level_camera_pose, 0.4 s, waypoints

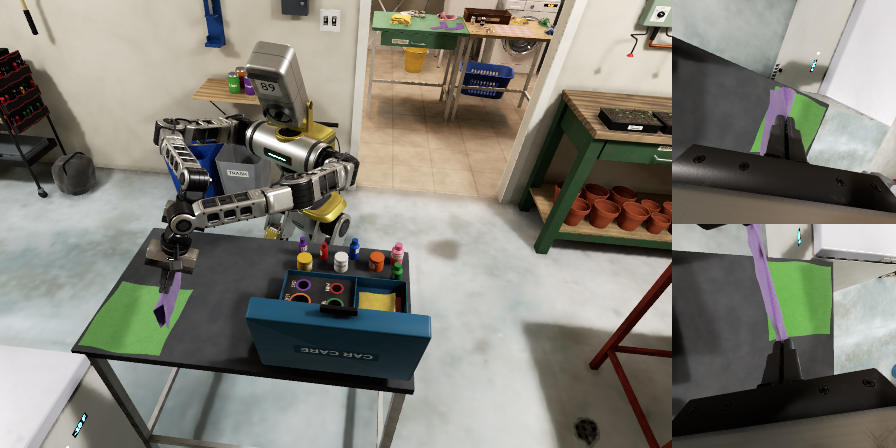R -412 808 837, -32 92 -22, -94 -34 -5, 2. L -402 809 682, -33 92 -23, -94 -34 -4, 2. Base. Camera 1040, 2 65 76, 100 -4 0
R397702459468592478406466495002 L399702420467592477406466496002 B500500500

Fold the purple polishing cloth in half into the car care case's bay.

R397702459468592478406466495000 L399702420467592477406466496000 B492500486
